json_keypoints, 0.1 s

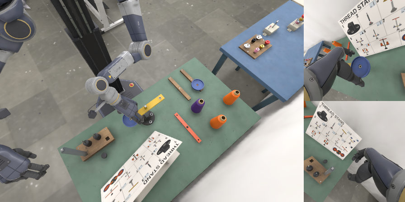R 449 -422 353, 0 0 -100, 97 25 0, 48, tips 15 15 124, 24 78 125, 7 78 125, -10 40 66, -22 39 60. L 451 -71 200, -1 2 -100, -89 -46 0, 96, tips 15 11 123, 24 -104 125, 6 -105 125, -10 -40 66, -21 -39 59. Base. Camera 699 -112 900, -33 23 -92, 61 79 -1
{"right": {"points": [449.1, -422.4, 472.9, 416.2, -430.6, 353.0, 481.8, -413.8, 352.9], "thumb": [15.1, 15.5, 124.2], "index": [23.6, 78.0, 125.4], "middle": [6.5, 78.3, 125.2], "ring": [-10.0, 40.4, 66.3], "little": [-21.7, 39.1, 59.8]}, "left": {"points": [451.9, -73.2, 319.7, 399.2, -97.9, 199.8, 502.0, -44.2, 199.6], "thumb": [15.3, 11.1, 123.4], "index": [23.9, -104.5, 124.8], "middle": [6.2, -104.7, 125.2], "ring": [-9.7, -40.5, 65.7], "little": [-21.4, -39.1, 59.3]}, "base": [0.0, 0.0, 0.000]}

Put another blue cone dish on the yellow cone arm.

{"right": {"points": [449.1, -422.2, 473.0, 416.2, -430.4, 353.0, 481.8, -413.6, 353.0], "thumb": [15.3, 16.0, 124.2], "index": [23.6, 77.5, 125.5], "middle": [6.6, 77.7, 125.3], "ring": [-10.1, 40.7, 66.4], "little": [-21.4, 39.2, 59.9]}, "left": {"points": [453.2, -49.3, 330.2, 399.2, -71.2, 210.3, 504.5, -22.6, 210.1], "thumb": [15.3, 11.0, 123.5], "index": [23.8, -104.6, 124.9], "middle": [6.2, -104.9, 125.2], "ring": [-9.7, -40.5, 65.8], "little": [-20.8, -39.3, 58.9]}, "base": [-0.2, -0.2, 0.000]}
